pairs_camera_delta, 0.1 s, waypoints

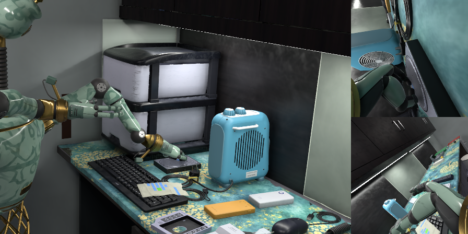R -197 -31 1379, 60 -14 79, 79 27 -56, 81, tips 13 -10 103, 18 89 104, 3 90 105. L 14 158 1806, 34 40 85, -91 -11 41, 4, tips 14 -27 90, 15 -50 92, 6 -38 53. Camera 630, 5 -97 -25

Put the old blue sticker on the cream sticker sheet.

R: position x=+1 y=+0 z=+1 rotation rx=-0.1 ry=+0.0 rz=+0.0 | L: position x=-2 y=+6 z=+2 rotation rx=+1.3 ry=+0.1 rz=+0.0 grip=-4 thumb thumb_x=+3 thumb_y=-17 thumb_z=-10 index index_x=+4 index_y=+18 index_z=-12 middle middle_x=+0 middle_y=+1 middle_z=+0
